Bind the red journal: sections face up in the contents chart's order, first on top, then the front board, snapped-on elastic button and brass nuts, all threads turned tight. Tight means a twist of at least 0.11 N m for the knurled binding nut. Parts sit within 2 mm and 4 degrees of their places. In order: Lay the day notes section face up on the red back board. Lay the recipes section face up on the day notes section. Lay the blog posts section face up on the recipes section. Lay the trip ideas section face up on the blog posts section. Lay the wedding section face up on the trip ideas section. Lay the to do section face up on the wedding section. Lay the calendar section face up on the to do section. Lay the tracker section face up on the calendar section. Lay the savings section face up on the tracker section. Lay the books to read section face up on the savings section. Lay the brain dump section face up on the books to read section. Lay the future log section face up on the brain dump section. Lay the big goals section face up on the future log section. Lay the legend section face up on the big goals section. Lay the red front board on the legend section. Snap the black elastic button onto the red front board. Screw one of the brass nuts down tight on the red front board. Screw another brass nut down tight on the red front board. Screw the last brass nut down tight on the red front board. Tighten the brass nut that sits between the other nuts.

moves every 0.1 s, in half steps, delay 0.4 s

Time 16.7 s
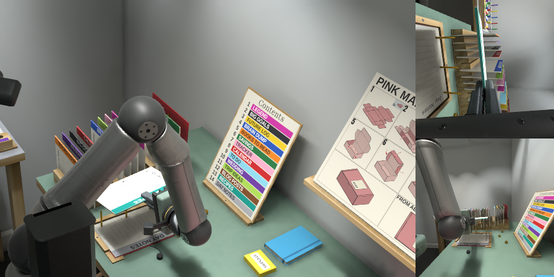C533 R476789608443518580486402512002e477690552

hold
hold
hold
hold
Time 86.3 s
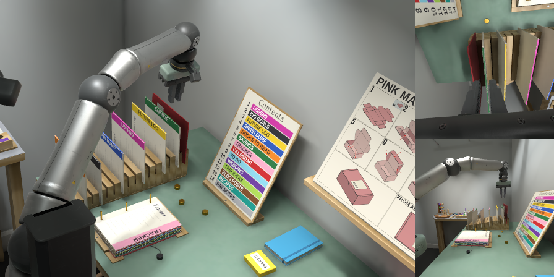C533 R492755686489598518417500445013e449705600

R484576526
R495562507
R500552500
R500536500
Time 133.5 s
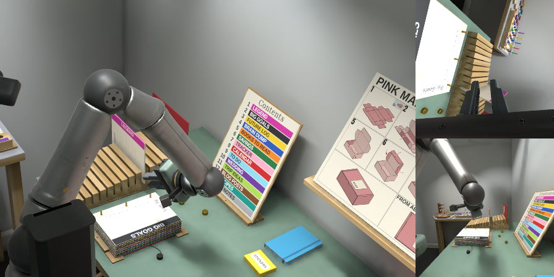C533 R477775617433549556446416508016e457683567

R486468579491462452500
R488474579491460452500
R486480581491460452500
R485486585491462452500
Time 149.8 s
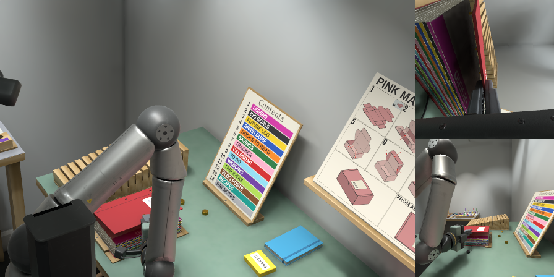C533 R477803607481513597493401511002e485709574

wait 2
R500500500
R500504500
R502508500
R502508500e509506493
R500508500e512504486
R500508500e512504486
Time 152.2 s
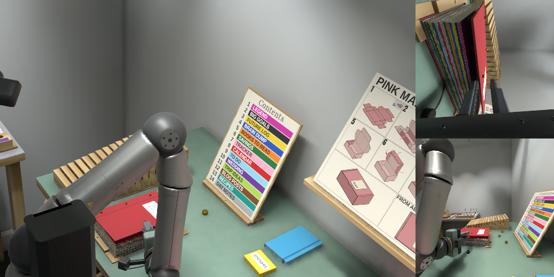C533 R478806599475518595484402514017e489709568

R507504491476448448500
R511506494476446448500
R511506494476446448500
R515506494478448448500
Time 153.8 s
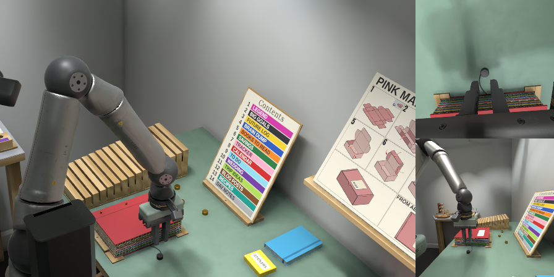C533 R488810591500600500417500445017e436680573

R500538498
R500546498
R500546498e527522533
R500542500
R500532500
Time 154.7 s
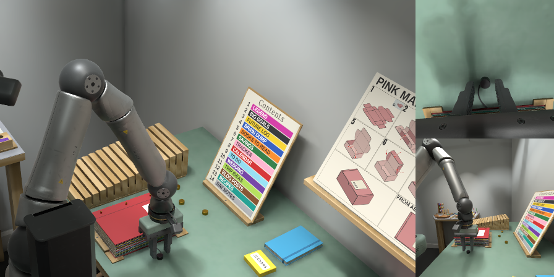C533 R488823591500600500417500445032e444686582

hold
hold
R500500500500500500468
hold
hold
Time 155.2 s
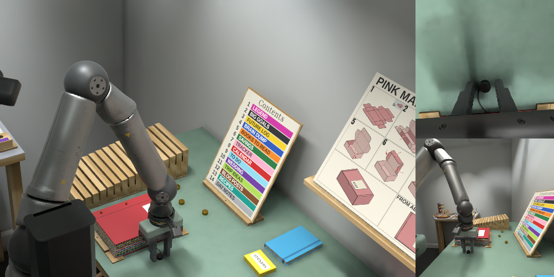C533 R488824591500600500417500445032e444686582

hold
R500488502
R497468504500498500500
R493448509500496500500
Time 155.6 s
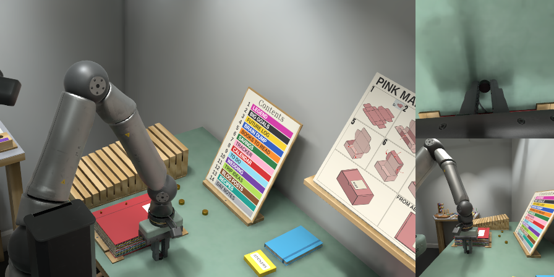C533 R488824591500600500417500445017e444686582

R487438518500492500500
R479440531500488500500
R471450544500486500500
R468468552500484500500
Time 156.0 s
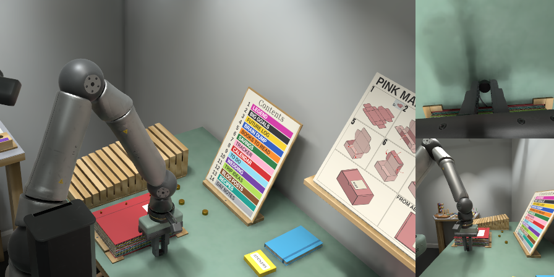C533 R487819591500600500417500444017e442685580

R463486557500484500500
R468502550500486500500
R479512531500490500500
R490512515e493510517
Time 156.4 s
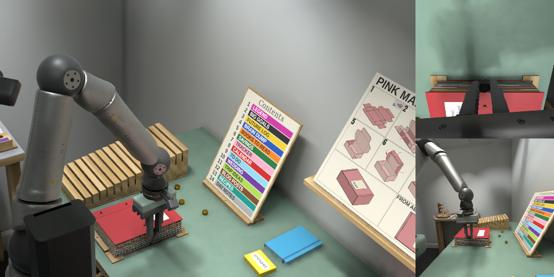C533 R482807599500600500423500436017e432679573

R497506506
hold
hold
hold
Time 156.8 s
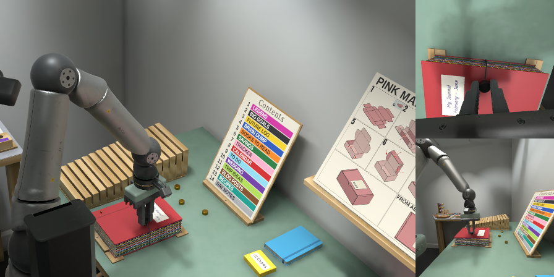C533 R476808608500600500429500430017e428679576

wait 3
R500500502
R498502502
R498506502
R500508500
R500508500
R500508500
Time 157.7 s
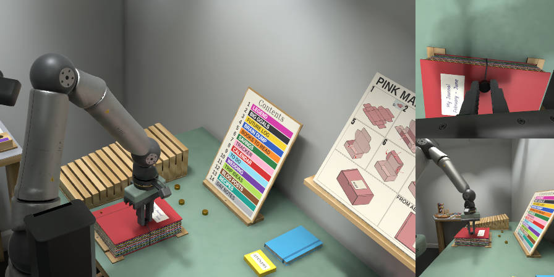C533 R476808608500600500429500430017e427680577

R500508500
R500510502
hold
R500500502
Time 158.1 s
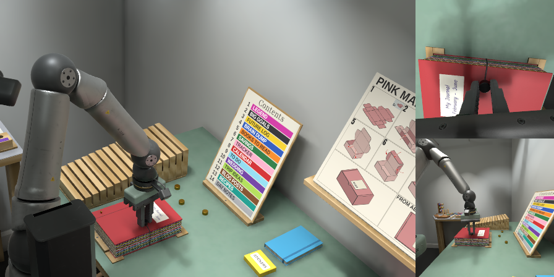C533 R476809609500600500429500430017e427681578

R500498502
hold
hold
R500500502500500500513
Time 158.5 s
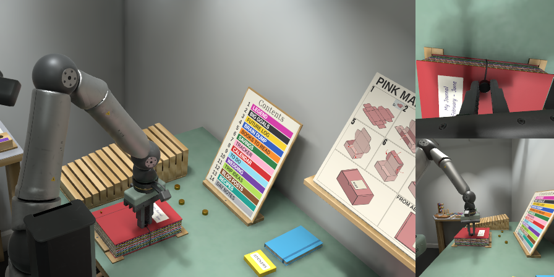C533 R476810608500600500429500430017e428681579

hold
hold
hold
R503486505500492500500
R510464516500480500500
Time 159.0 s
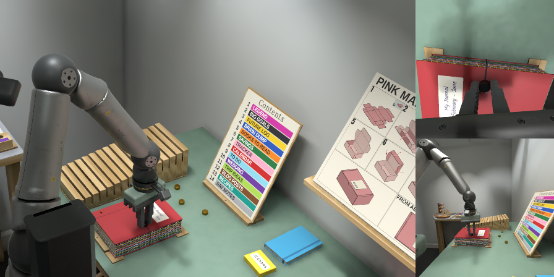C533 R476810609500600500429500430030e428681579

R524456540500462500500
R544466571500442500500
R556480594500432500500
R561488602500430500500
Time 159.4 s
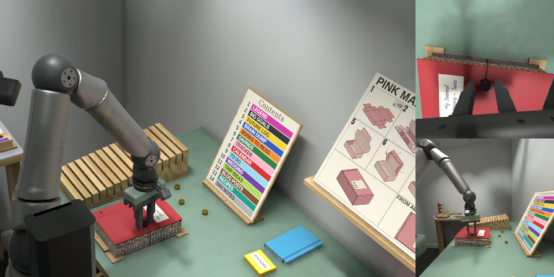C533 R476809609500600500431500428030e428681578

R562496607500432500500
R562504607502434500500e549558560
R554508593502442500500
R540510569502452500500
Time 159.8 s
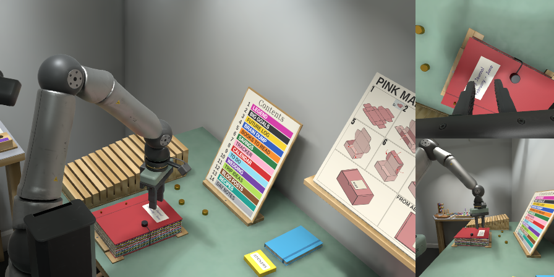C533 R485801623500600500465500407030e432683581

R524508540502468500500
R510504516
hold
hold
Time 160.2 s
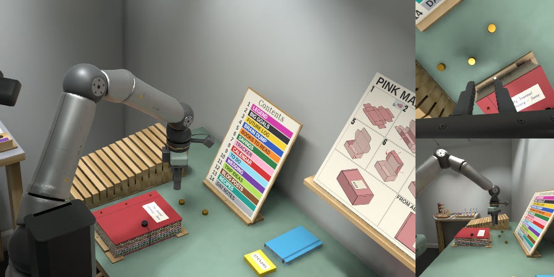C533 R498802646500600499514499401030e443695593

R500528500
R500558500
R500576500
R500578500
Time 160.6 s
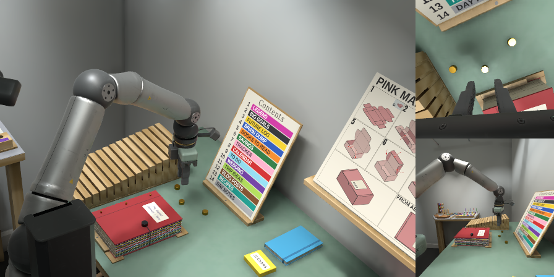C533 R502803651500600500528500404030e446699596

R500566500
R500546500
R500522500
R500506500
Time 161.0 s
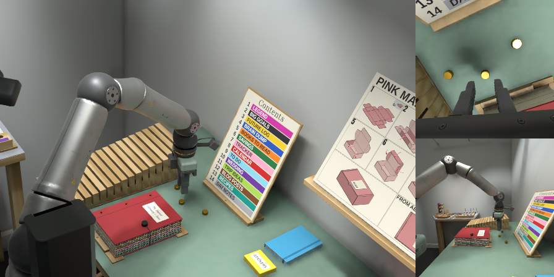C533 R502813651500600500528500404030e449703599

hold
hold
R500500500500500500481
hold
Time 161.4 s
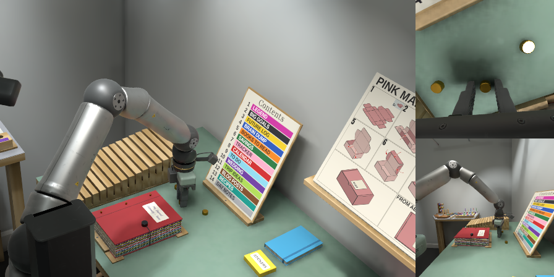C533 R502824651500600500527500404030e451708602

hold
hold
R500494500500498500500
R500470500500496500500
R498442498500490500500e482470483
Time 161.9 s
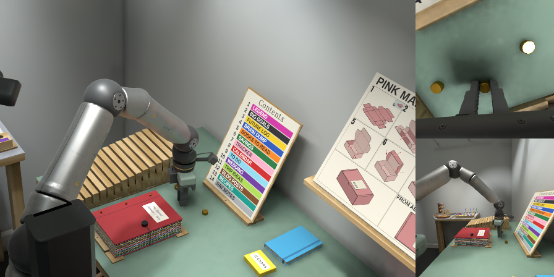C533 R502824651500600500527500404017e451708602

R487414494500476500500
R472402488500460500500e480436446
R444420469498446500500e491426424
R414450452498438500500e500426411
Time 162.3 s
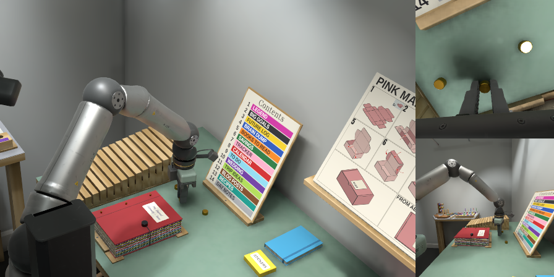C533 R502819651500600500530500405017e451707601

R399474448500434500500e501436413
R393490447500434502500e500452421
R397502448500436502500e509466431
R406508451500440502500e523478441
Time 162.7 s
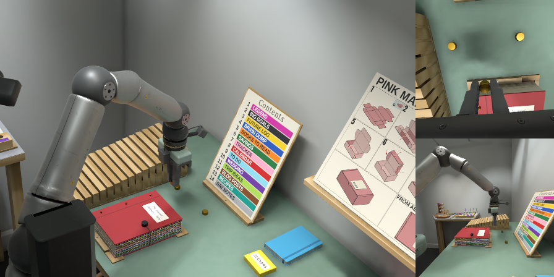C533 R492802646500600500560500420017e447693590

R434510468500454502500e530492460
R462512482500468500500e530502478
R483510493500484500500e520504491
hold
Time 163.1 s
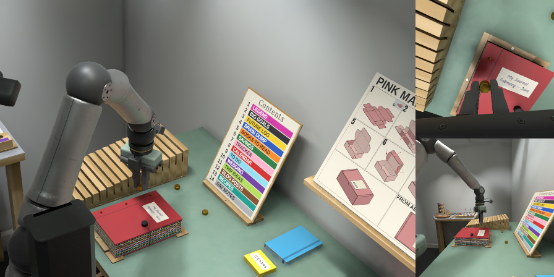C533 R469800635500600500591500459017e447682572

R498500500
hold
hold
hold
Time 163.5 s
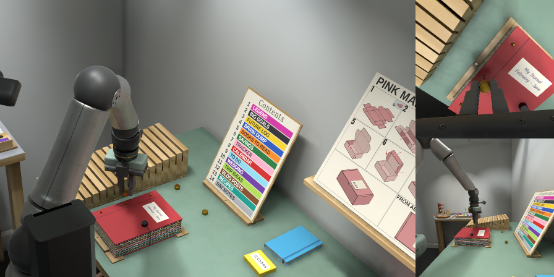C533 R462802631501600500598500479017e452681566

hold
R500524500e519512511
R500546498e533522519
R500542500e528520518
R498524500e519514511
R500510500500500500500e509508505
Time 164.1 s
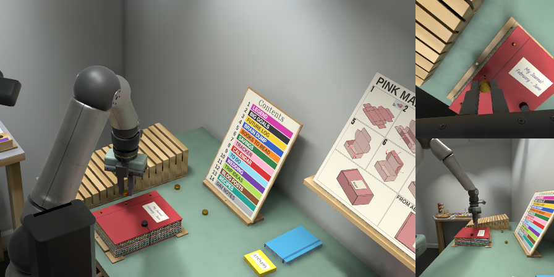C533 R461802631500600500598500478017e452681565

R500506500
hold
hold
R500502500500548500500e500502500
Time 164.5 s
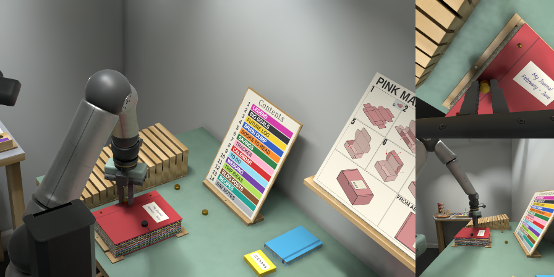C533 R461809631501600500598500478017e458685569

R500502500500598500500
R500502500500614500500
R500502500500616500500
R500502500500616500500
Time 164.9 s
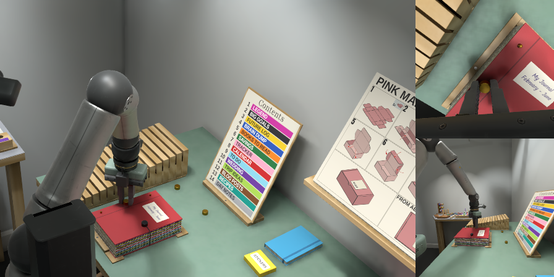C533 R461810631500600500598500478017e459685569

R500502500500616500500
R500502500500616500500
R500502500500616500500
R500502500500618500500
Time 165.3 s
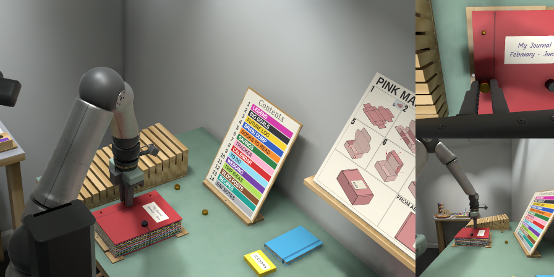C533 R462810631500600500552500415017e453684571

R500502500500618500500
R500502500500616500500
R500502500500616500500
R500502500500616500500
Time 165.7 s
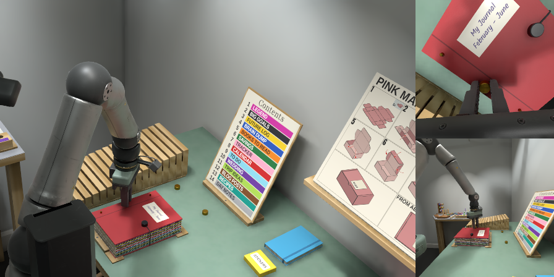C533 R462810631500600500467500405017e446683574

R500502500500616500500
R500500500500616500500
R498500500500618500500
R498500500500616500500
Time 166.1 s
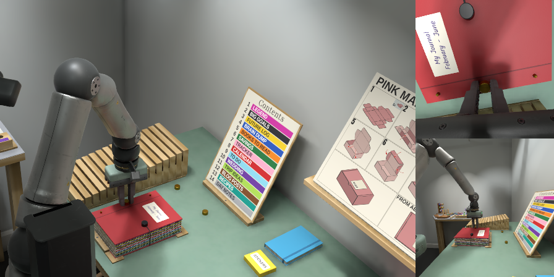C533 R461810631500600500406500466017e439682576

R500500500500614500500
R500500500500614500500
R500500500500614500500
R500500500500614500500
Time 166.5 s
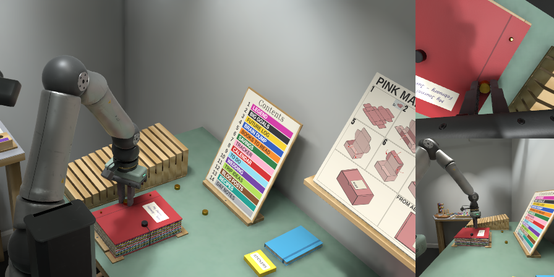C533 R461810631500600500414500552017e432682579

R500500500500614500500e474508514
R500500500500616500500
R500500500500616500500
R500500500500614500500
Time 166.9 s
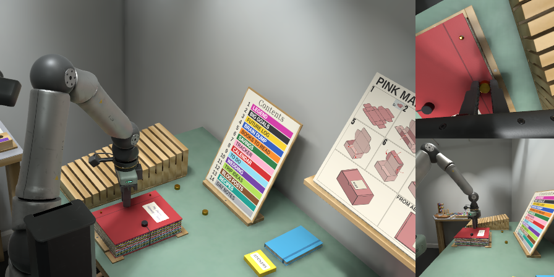C533 R461810631500600500485500599017e425684582

R500500500500614500500
R500500500500614500500
R500500500500614500500
R500500500500614500500
